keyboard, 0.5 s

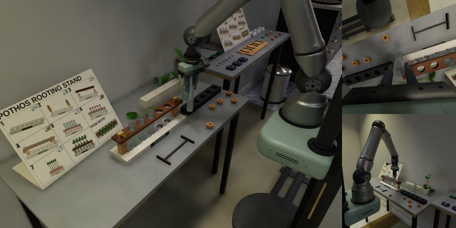R 86 548 996, 0 100 0, -80 0 -61, 29. Camera 1523, 0 57 82, 100 0 0

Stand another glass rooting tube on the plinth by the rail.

> a90 r54 s39 x10
